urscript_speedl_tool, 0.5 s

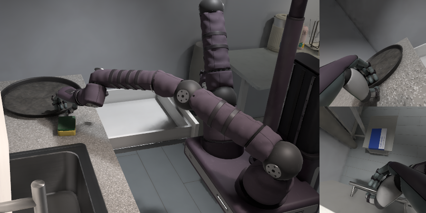R 178 957 1692, -75 58 32, 66 71 25, 20, tips 15 27 139, 20 61 140, 4 64 140, -13 60 136, -28 61 121. L -333 827 1379, -35 89 31, 67 46 -58, 13, tips 13 -27 139, 23 -54 139, 4 -56 138, -13 -58 135, -28 -56 121. Camera 1000, 3 50 87, 100 -6 0

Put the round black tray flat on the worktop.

speedl(in_tool([0.029, 0.022, -0.102, 0.00, 0.00, 0.00]), a=5) # right
rq_move(131) # right
set_thumb([0.000, -0.015, 0.000]) # right
set_index([0.002, 0.014, 0.000]) # right
set_middle([0.000, 0.009, 0.000]) # right
set_ring([0.003, 0.014, 0.001]) # right
set_little([0.002, 0.026, -0.002]) # right
speedl(in_tool([0.000, -0.024, -0.134, 0.13, 0.01, 0.00]), a=5) # left
rq_move(130) # left
set_thumb([0.002, 0.019, 0.000]) # left
set_index([-0.004, -0.027, 0.002]) # left
set_middle([0.000, -0.023, 0.005]) # left
set_ring([0.000, -0.021, 0.003]) # left
set_little([0.000, -0.030, 0.000]) # left
